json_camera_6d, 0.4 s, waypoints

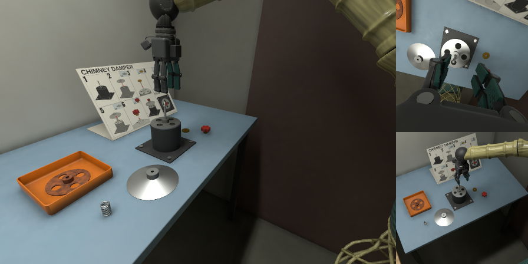R -105 -161 630, -3 89 45, 52 -37 77, 56. Camera 375, 3 -89 -45
{"arm": {"position": [-0.105, -0.161, 0.630], "rotation": [-0.854, -0.259, 0.452, 0.520, -0.368, 0.771], "gripper": 0.056}}

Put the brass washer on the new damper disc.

{"arm": {"position": [-0.073, -0.171, 0.706], "rotation": [-0.854, -0.257, 0.453, 0.520, -0.370, 0.770], "gripper": 0.056}}
